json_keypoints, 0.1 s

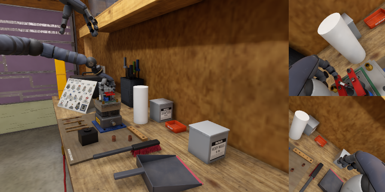R 435 73 573, 0 0 -100, 100 0 0, 96, tips 15 -12 123, 21 106 124, 4 106 125, -13 107 122, -28 104 102. L 676 435 250, 0 0 -100, -100 0 0, 38, tips 15 -10 124, 15 -80 125, 6 -45 62, -10 -43 56, -22 -42 50. Base. Camera 290 -642 482, 52 82 -23, 85 -53 1
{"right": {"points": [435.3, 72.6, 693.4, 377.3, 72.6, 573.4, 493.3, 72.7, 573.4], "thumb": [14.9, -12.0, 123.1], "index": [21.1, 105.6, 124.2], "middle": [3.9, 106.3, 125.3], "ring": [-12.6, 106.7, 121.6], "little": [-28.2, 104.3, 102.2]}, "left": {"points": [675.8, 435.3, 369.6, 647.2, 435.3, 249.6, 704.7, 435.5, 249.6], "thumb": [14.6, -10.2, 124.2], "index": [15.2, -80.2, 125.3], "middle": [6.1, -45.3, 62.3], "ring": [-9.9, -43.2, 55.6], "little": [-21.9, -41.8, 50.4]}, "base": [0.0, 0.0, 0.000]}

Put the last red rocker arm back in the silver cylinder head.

{"right": {"points": [435.3, 72.5, 693.4, 377.3, 72.5, 573.4, 493.3, 72.5, 573.4]}, "left": {"points": [676.1, 435.1, 364.2, 655.0, 435.2, 244.2, 697.5, 435.4, 244.3], "thumb": [15.9, -21.4, 123.4], "index": [16.0, -68.3, 123.5], "middle": [6.1, -44.5, 62.9], "ring": [-10.1, -43.5, 55.5], "little": [-21.5, -41.8, 50.3]}}
